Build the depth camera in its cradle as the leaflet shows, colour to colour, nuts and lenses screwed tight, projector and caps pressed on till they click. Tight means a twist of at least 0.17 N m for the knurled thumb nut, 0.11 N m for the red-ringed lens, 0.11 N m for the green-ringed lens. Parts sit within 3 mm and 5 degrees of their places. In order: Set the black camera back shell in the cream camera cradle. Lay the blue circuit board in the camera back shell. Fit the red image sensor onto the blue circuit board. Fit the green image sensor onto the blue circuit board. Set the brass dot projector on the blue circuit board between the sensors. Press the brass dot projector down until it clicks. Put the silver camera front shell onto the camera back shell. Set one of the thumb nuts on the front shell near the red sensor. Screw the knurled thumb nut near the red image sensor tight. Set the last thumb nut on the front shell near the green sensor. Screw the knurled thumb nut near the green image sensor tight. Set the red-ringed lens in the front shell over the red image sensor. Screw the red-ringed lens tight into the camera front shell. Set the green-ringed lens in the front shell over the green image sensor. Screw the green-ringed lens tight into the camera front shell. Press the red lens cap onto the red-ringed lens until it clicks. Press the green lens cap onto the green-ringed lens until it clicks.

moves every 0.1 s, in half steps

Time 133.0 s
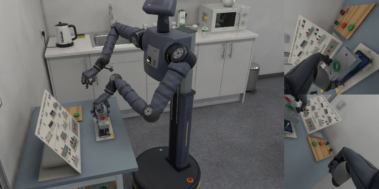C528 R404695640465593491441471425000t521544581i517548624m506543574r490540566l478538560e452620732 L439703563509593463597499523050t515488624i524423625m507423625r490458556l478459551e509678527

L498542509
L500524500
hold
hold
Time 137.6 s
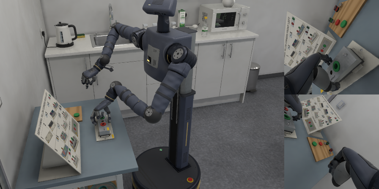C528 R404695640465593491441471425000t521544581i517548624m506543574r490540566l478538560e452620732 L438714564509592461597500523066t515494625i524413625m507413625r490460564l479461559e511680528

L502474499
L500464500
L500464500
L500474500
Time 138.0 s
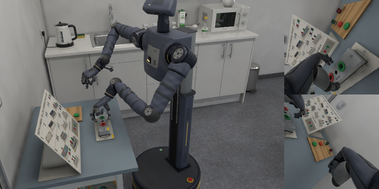C528 R404695640465593491441471425000t521544581i517548624m506543574r490540566l478538560e452620732 L438708564509592461597500523066t515494625i524413625m507413625r490460566l479461559e510679528

hold
hold
hold
Rt500501502i500503501
Rt499499517i499518504m499501511
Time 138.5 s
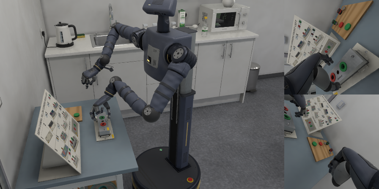C528 R404695640465593491441471425000t521544581i517548625m506543574r490540566l478538560e452620732 L438707564509592461597500523066t515494625i524413625m507413625r490460566l479461559e509678528

Rt496481538i501538504m499511532
Rt495458540i504544501m499540547l501501500
Rt495448524i505535497m501559537
Rt498463507i505522496m501551518
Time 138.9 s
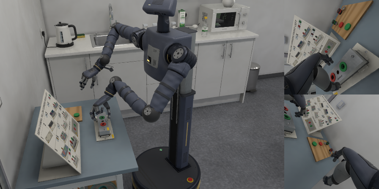C528 R404695640465593491441471425077t516500625i521595627m506589625r490540566l478539560e452620732 L438707564509592461597500523066t515494625i524413625m507413625r490460566l479461559e509678528

Rt499481499i504512497m501525502
Rt500493498m500509499
hold
R490500495498506499500t500509501i500493501m500493500 L507498494504502507500
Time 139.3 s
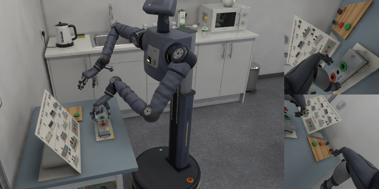C528 R404695640465593491440471425096t516489623i524605625m506605625r490540566l478539560e452620732 L438707564509592461597501523066t515494625i524413625m507413625r490460566l479461559e509678528

R472498483493518498500t499516501i500488501m500487500 L518494478514504519500
R451500471489532497500t499516501m500487500 L533492457524506530500
R432504456482544495500t500512500i500495498m500488500 L546488436529508541500e632496406
R419512445477552494500t500513500i500493499m500488500 L555486425529508541500
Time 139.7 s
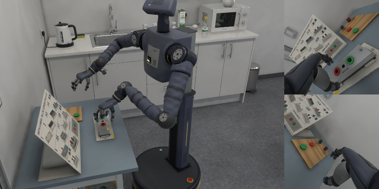C528 R394695634466594490425467443070t515506624i524592626m506591625r490540566l478539560e455646729 L443705556488596475596517520066t515494625i524413625m507413625r490460566l479461559e527679515

R414522442476556497500t500514500i500490500m500488500 L559484419522508533500
R414528444478558496500t500513500i500488500m500488500e483634376 L561484417513506521500
R412530445479558492500i500489500m500489500e476602363 L561482417504504513500
R410528446483558486500t500502500i500489500m500495500e466574352 L559482418500502506500
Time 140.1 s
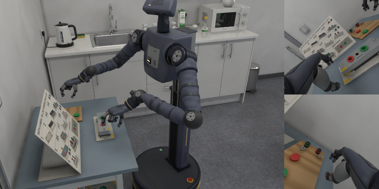C528 R373701620468594489406467489039t515521624i524578626m506574625r490540566l478539560e451675703 L457701537469594486593533518066t515494625i524413625m507413625r490460566l479461559e556669499

R410526446489558478500t500502500i500495500m500496500e452542341 L557484418497502503500
R415524448497556470500t500498500i500499500m501500500 L555486421496502499500
R424520456505548461500t500505499i500498499m500496499r500500499l501500499 L554484423493500496500
R439520464509540460500t500501500i500499500m500499500r499500500l501500500 L553484426491500492500
